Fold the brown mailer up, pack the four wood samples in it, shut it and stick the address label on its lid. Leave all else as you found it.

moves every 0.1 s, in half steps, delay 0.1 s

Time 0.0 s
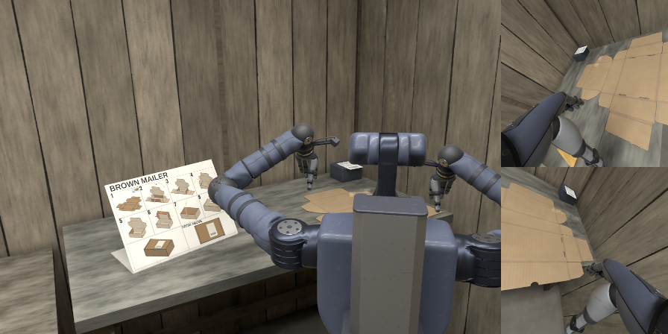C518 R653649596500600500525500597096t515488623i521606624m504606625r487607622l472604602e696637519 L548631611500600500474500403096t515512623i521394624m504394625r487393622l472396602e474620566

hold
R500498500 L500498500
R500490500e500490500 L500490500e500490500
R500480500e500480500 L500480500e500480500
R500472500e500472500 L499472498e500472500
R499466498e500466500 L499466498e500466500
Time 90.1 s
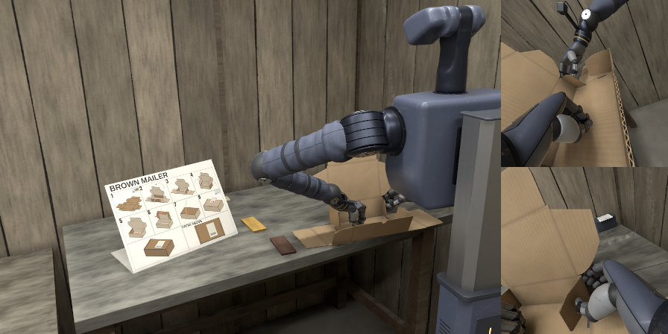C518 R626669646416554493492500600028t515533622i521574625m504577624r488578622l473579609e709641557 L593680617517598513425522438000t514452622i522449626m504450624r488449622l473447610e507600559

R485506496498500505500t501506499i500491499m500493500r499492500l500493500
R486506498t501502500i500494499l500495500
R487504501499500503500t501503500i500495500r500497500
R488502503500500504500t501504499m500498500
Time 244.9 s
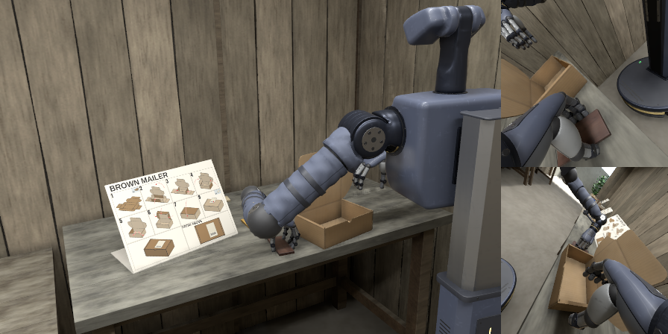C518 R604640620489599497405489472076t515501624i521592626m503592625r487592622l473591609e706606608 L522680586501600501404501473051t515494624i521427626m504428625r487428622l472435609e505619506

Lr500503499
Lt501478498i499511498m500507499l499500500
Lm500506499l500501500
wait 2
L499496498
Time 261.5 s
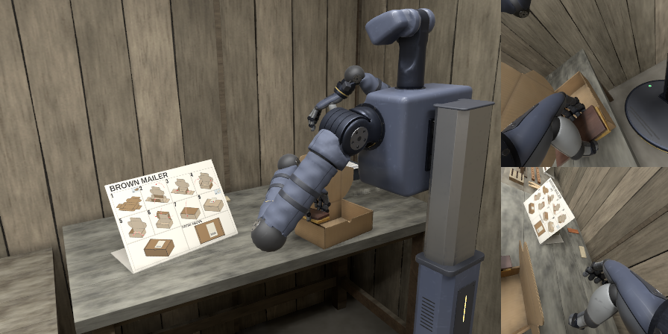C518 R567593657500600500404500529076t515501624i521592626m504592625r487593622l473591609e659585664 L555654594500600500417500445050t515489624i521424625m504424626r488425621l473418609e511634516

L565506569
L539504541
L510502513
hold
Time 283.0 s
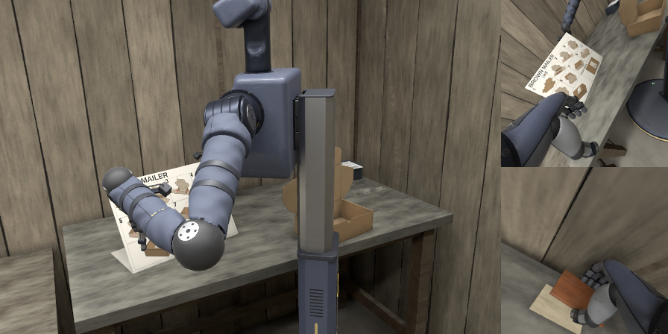C518 R452666710499600501467499595050t515510624i521575625m504575625r487575622l473590609e533583679 L426630509500600500495500400060t515491625i521416626m504416625r488415622l473416611e473594426

R499534474
R498532477
R499528485
R499524494
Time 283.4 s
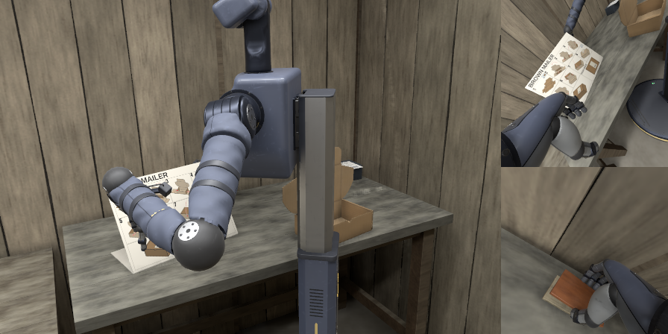C518 R452673706499600501467499595050t515510624i521575625m504575625r487575622l473590609e533590676 L426630509500600500495500400060t515491625i521416626m504416625r488415622l473416611e473594426

R499524498
R500522500t500515499i499493499m501496499
R500512500t500505500i500498500m500499500r500499500
Rt500499500i500501500m500501500r500501500l500501500
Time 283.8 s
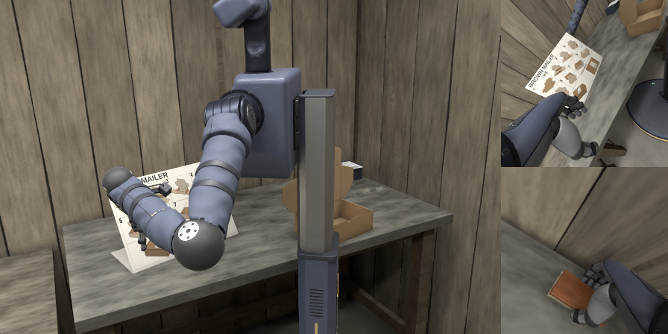C518 R451678705499600501467499594051t515509624i521575625m504575625r487575622l473590609e532594674 L426630509500600500495500400060t515491625i521416626m504416625r488415622l473416611e473594426

R503500496t500498500i500502500m500502500r500502500l500502499
Rt500497500i500503500m500503500r500504500l500504499e499494503
Rt500496500i500504500m500504500r500505500l500505498
R500500500t500491500i500514500m500514500r500515500l500508497
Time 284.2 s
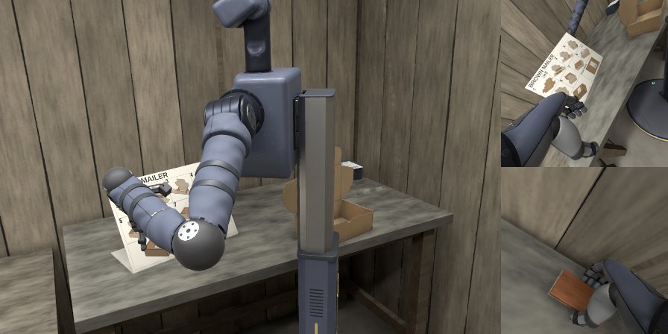C518 R452678705499600501467499594058t515506624i521579625m504579625r487579622l473593608e532593674 L426630509500600500495500400060t515491625i521416626m504416625r488415622l473416611e473593427

R501500497t500495500
R503500496t500499500l500502499
R501508497l500499501
R499514498l499497501
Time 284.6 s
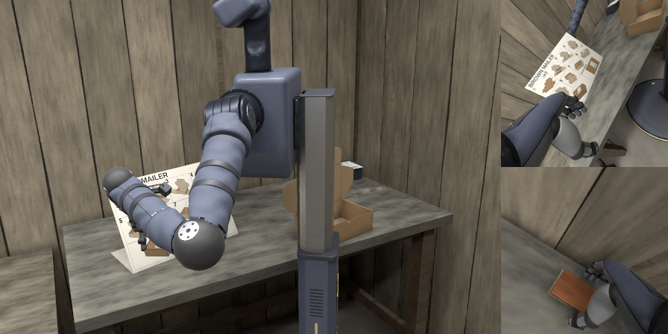C518 R452678704499600501467499595074t515502624i521591625m504591625r487592622l473597606e532593674 L426630509500600500495500400060t515491625i521416626m504416625r488415622l473416611e473593427

R500514500l499497501
R501510502l500498501
R500506500l501498501
Rl500499501
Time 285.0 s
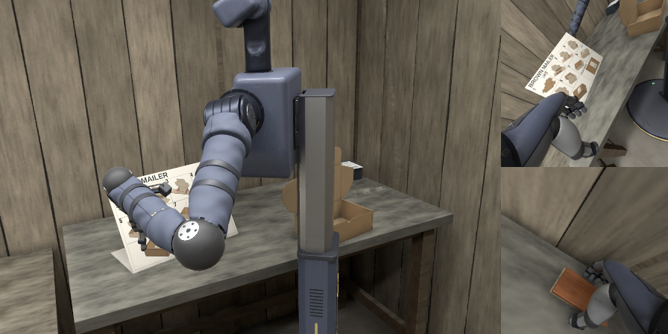C518 R452680705499600501467499594075t515502624i521591625m504591625r487592622l473593608e532595673 L426630509500600500495500400060t515491625i521416626m504416625r488415622l473416611e473593427

hold
Rt500505500i500496500m500496500r500496500l500497501
Rt500506500i500495500m500495500r500495500l500495501
Ri500495500m500495500r500495500l500495501
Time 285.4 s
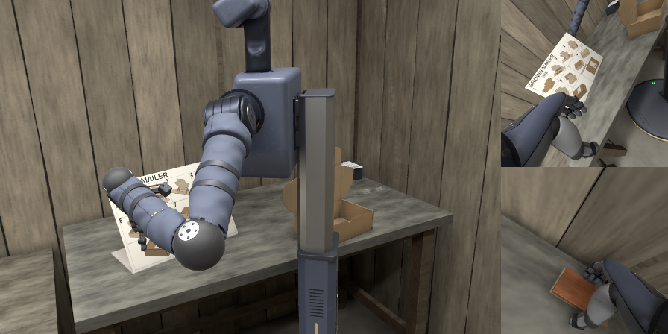C518 R452680704499600501467499594070t515503624i521588625m504589625r487589622l473588610e532595673 L426630509500600500495500400060t515491625i521416626m504416625r488415622l473416611e473593427

Rt500507500i500495500m500495500r500495500l499498500
Ri500495500m500495500r500495500l499501499
Rt500507500i500495500m500495500r500495500l499503498
Ri500495500m500495500r500495500l499504498
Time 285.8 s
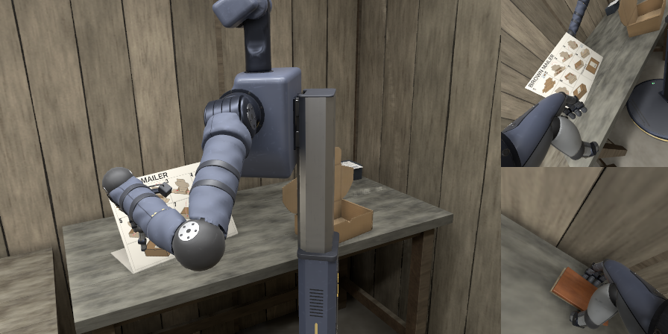C518 R452680704499600501467499594061t515506624i521582625m504584625r487582622l473582611e532595673 L426630509500600500495500400060t515491625i521416626m504416625r488415622l473416611e473593427

Rt500507500i500495500m500495500r500495500l499504498
Rt500507500i500495500m500495500r500495500l499508498
Ri500495500m500495500r500495500
Rt501506500i500495500m500495500r500495500
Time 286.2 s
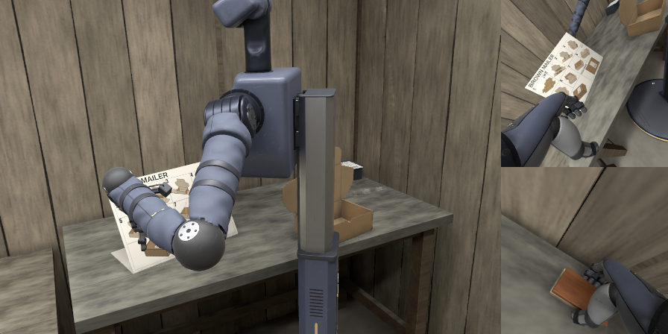C518 R452680704499600501467499594053t514510624i521578626m504578625r487577622l473588610e532595673 L426630509500600500495500400060t515491625i521416626m504416625r488415622l473416611e473593427

Rt501502500i500498500m500500501r500500499
Rt501509500i500497500m500500499r500499500
Rt501516499i500494499m500498499
Rt501521498i500491498m500496499r500498500
Rr500497499
Rt501520498i500491499m500495500
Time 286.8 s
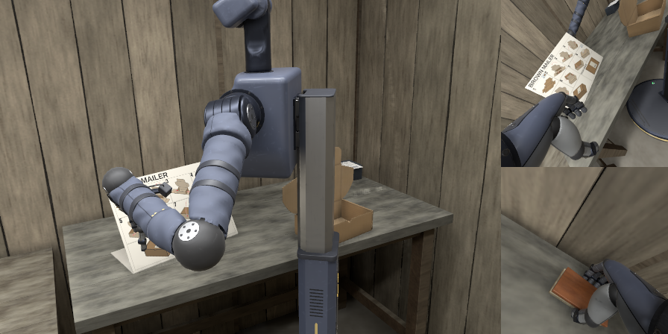C518 R452680704499600501467499594050t515511624i521576625m504577625r487576621l472590609e532595673 L426630509500600500495500400060t515491625i521416626m504416625r488415622l473416611e473593427

Rm500495499
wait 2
R500494500
R500478500
R499446503
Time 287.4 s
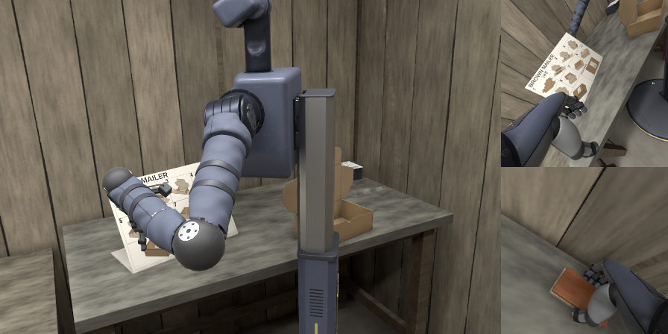C518 R452679704499600501467499595050t515512624i521576626m504577625r487576621l472590609e533593674 L426630509500600500495500400060t515491625i521416626m504416625r488415622l473416611e473594427

R496422497502498499500
R477418469502484499500
R458426443500470500500e492450526
R449432433499464498500
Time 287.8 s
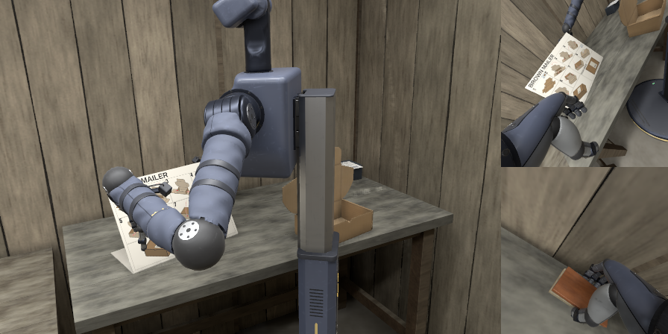C518 R448663700499600502460498591050t515512624i521577626m504577625r487576621l472590609e533582680 L426630509500600500495500400060t515491625i521416626m504416625r488415622l473416611e473594427

R446434432499462498500
R446434432497462499500
R449432433498462501500
R449432433498462501500
